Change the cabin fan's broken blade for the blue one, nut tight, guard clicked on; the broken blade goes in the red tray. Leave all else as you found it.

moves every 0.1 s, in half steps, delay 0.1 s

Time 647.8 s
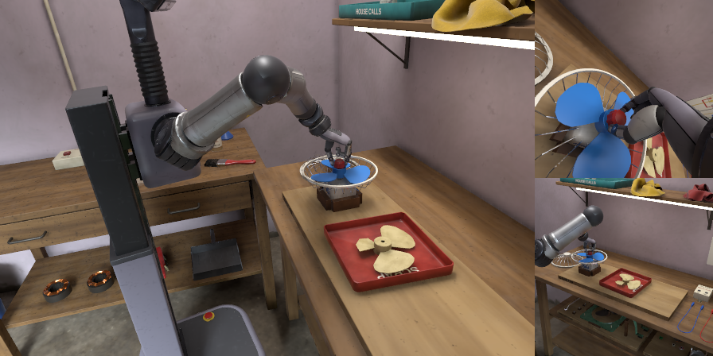C526 R545604493500600501598500481012t513522604i512556605m505537556r492534550e499527432

R496498501500636500500
R496498501500636500500t504534485i507465482m500501498r500501498
R496498501500636500500
R497498503498636501500
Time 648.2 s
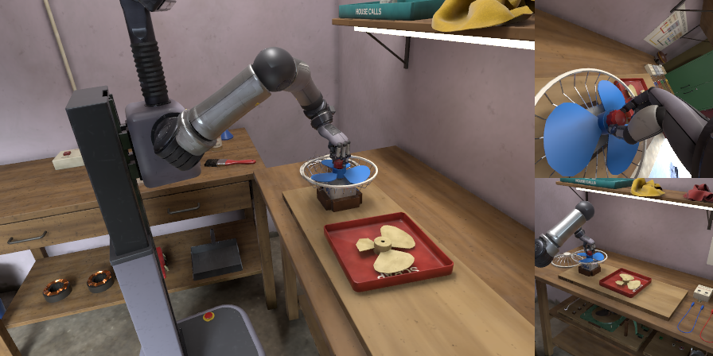C526 R545604493500600500553500415013t513521604i513556605m505537554r492534549e504527451

R497498503500636500500
R497498503500636500500r500501499
R497498503500636500500
R497498503500636500500
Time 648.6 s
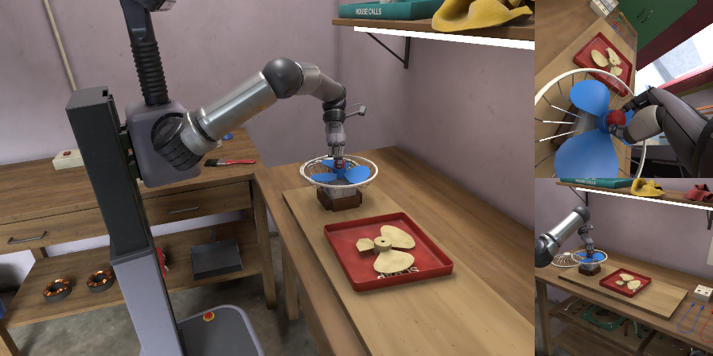C526 R545604493500600500474500403013t513521604i513556605m505538553r492535547e507535461

R497498503500636500500
R499498502500636500500
R498498501501636502500
R498498501501636502500e511520420
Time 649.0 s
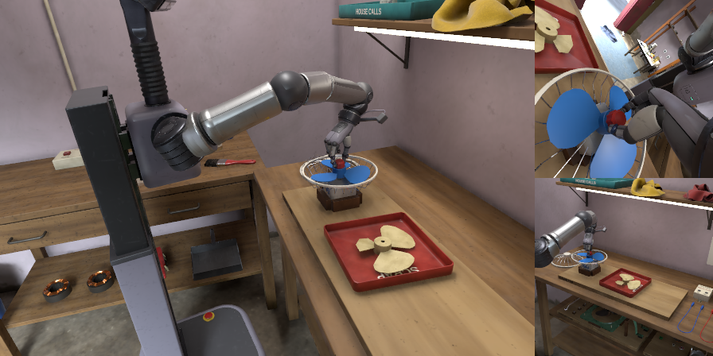C526 R545604493500600500412500453013t513521604i513556605m505538553r492536546e510542461

R498500501500636500500e506524390
R498500501498636501500e498536368
R498498501499636502500e484532363
R500498500501638502500
